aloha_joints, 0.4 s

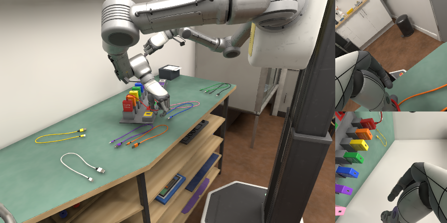R joints 22 43 -22 121 34 -59 -42, 676 -256 1078, 73 -22 -64, 29 96 0, 11, tips 15 31 135, 16 70 136, 7 47 80, -11 44 71. L joints 81 32 -112 80 -61 79 33, 468 118 912, 0 0 -100, 95 -32 0, 5, tips 17 -36 122, 18 -67 124, 7 -47 80, -11 -43 71. Torso joints 848. Base. Camera 127 865 1373, 33 -82 -48, -94 -35 -4
[1.418, 0.563, -1.947, 1.396, -1.063, 1.379, 0.569, 0.05, 0.017, -0.036, 0.122, 0.018, -0.067, 0.124, 0.007, -0.047, 0.080, -0.011, -0.043, 0.071, 0.380, 0.743, -0.391, 2.117, 0.590, -1.026, -0.735, 0.11, 0.015, 0.031, 0.135, 0.016, 0.070, 0.136, 0.007, 0.047, 0.080, -0.011, 0.044, 0.071, 0.848, 0.000, 0.000, 0.000]

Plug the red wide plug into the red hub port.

[1.358, 0.517, -1.963, 1.319, -1.088, 1.350, 0.538, 0.05, 0.017, -0.036, 0.122, 0.018, -0.068, 0.123, 0.007, -0.046, 0.080, -0.011, -0.044, 0.071, 0.379, 0.743, -0.391, 2.117, 0.590, -1.026, -0.735, 0.11, 0.015, 0.031, 0.135, 0.015, 0.071, 0.135, 0.007, 0.047, 0.080, -0.011, 0.043, 0.070, 0.848, 0.000, 0.000, 0.000]
